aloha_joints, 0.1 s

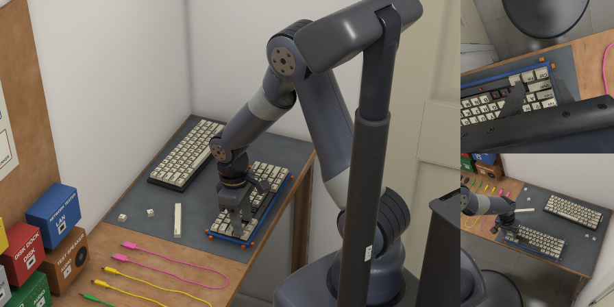R joints -18 37 107 -3 44 166, 385 94 50, -11 -8 -99, -56 83 0, 45. Torso joints 497. Base. Camera -745 835 1252, 68 -43 -59, -54 -84 -2
[-0.306, 0.639, 1.873, -0.055, 0.762, 2.891, 0.41, 0.497, 0.000, 0.000, 0.000]

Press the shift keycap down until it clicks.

[-0.307, 0.638, 1.871, -0.056, 0.765, 2.892, 0.05, 0.497, 0.000, 0.000, 0.000]
